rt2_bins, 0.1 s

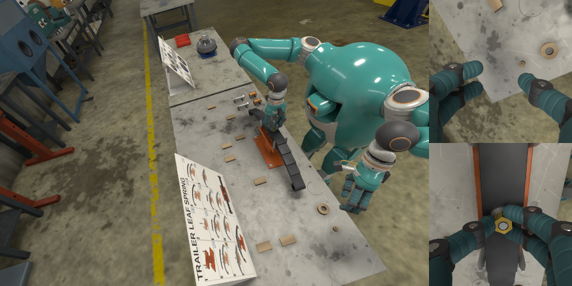R 359 -42 180, 1 0 -100, -100 8 -1, 6, tips 0 -12 145, 12 11 146, -12 11 146. L 388 372 254, 28 13 -95, -64 -71 -28, 35, tips 0 27 146, 12 -25 147, -12 -25 147. Base. Camera 748 468 864, -12 -63 -77, -91 38 -17

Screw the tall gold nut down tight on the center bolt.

0 128 128 128 128 127 86 255 128 130 126 128 126 126 128 126 127 128 128 128 128 128 128 184 128 128 128 128 128 128 128 128 128 128 128 128
